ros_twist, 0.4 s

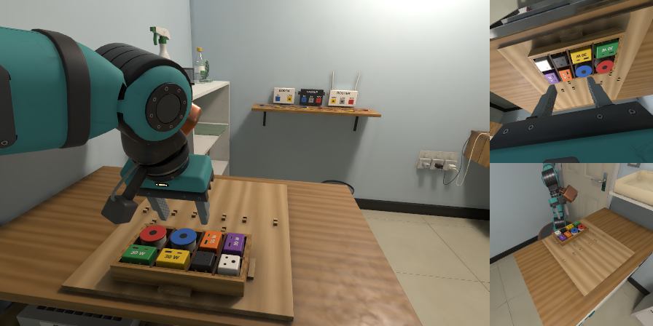R 404 -136 164, 41 -1 -91, 2 100 0, 59. Camera 58 -268 402, 92 9 -37, 11 -99 3

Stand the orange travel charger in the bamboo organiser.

twist: {linear: {x: 0.000, y: 0.000, z: 0.000}, angular: {x: 0.01, y: -0.02, z: 0.00}}
gripper: {position: 0.059}
